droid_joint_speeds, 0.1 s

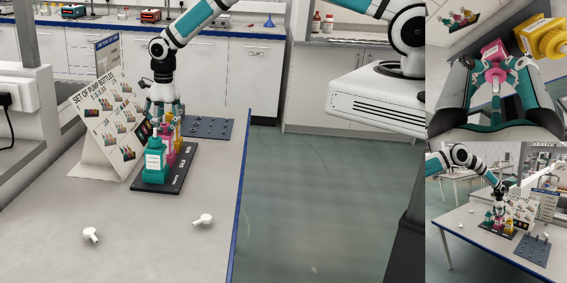R joints -18 64 68 0 48 160, 694 209 141, 0 0 -100, -79 -61 0, 35, tips 0 -26 146, 24 -7 146, 15 20 146, -15 21 146, -25 -8 146. Torso joints 868. Base. Camera -166 1035 633, 56 -71 -42, -77 -63 4

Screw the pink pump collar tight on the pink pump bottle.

[0.00, 0.01, -0.02, -0.01, 0.00, 0.16, 0.87, 0.000, 0.000, 0.000, 0.000, 0.000, 0.000, 0.000, 0.000, 0.000, 0.000, 0.000, 0.000, 0.000, 0.000, 0.000, 0.000, 0.000, 0.000, 0.00]
